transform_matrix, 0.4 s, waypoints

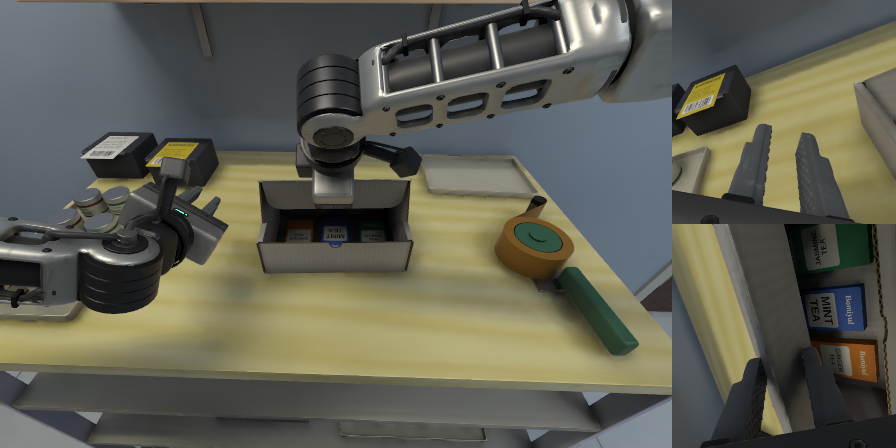R 508 2 146, 58 0 -81, -81 0 -58, 29. L 504 208 127, 95 3 -30, -14 -82 -55, 21. Base. Head 0 41. Camera 123 0 409, 75 0 -66, 0 -100 0
right matrix: -0.005 -0.814 0.581 0.508 -1.000 0.004 -0.002 0.002 -0.001 -0.581 -0.814 0.146; gripper: 0.029
left matrix: 0.266 -0.145 0.953 0.504 -0.571 -0.820 0.035 0.208 0.777 -0.554 -0.301 0.127; gripper: 0.021
base: 0.000 0.000 0.000
head: -0.001 0.721

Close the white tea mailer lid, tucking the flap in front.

right matrix: -0.003 -0.626 0.780 0.494 -1.000 0.002 -0.002 0.002 -0.001 -0.780 -0.626 0.111; gripper: 0.028
left matrix: 0.229 -0.279 0.933 0.568 -0.927 -0.354 0.122 0.313 0.297 -0.893 -0.340 0.128; gripper: 0.034
